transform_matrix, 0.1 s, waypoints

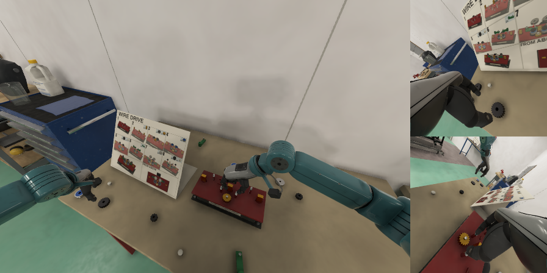R 423 -141 126, 2 -1 -100, 46 89 0, 19, tips 16 23 124, 16 70 125, 7 44 65. L 484 375 101, 0 0 -100, -92 -40 0, 30, tips 15 -15 125, 16 -78 126, 6 -43 74. Base. Camera 131 -9 600, 79 -9 -61, -11 -99 0
right matrix: -0.885 0.465 0.015 0.423 0.464 0.886 -0.005 -0.141 -0.016 0.002 -1.000 0.126; gripper: 0.019; thumb: 0.016 0.023 0.124; index: 0.016 0.070 0.125; middle: 0.007 0.044 0.065
left matrix: 0.396 -0.918 -0.003 0.484 -0.918 -0.396 -0.003 0.375 0.002 0.004 -1.000 0.101; gripper: 0.030; thumb: 0.015 -0.015 0.125; index: 0.016 -0.078 0.126; middle: 0.006 -0.043 0.074
base: 0.000 0.000 0.000

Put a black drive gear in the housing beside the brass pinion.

right matrix: -0.801 0.598 0.005 0.419 0.598 0.801 -0.005 -0.167 -0.008 -0.001 -1.000 0.146; gripper: 0.020; thumb: 0.015 0.022 0.124; index: 0.015 0.071 0.125; middle: 0.006 0.044 0.073
left matrix: 0.486 -0.874 -0.003 0.491 -0.874 -0.486 0.004 0.373 -0.005 0.000 -1.000 0.071; thumb: 0.015 -0.016 0.125; middle: 0.006 -0.044 0.074
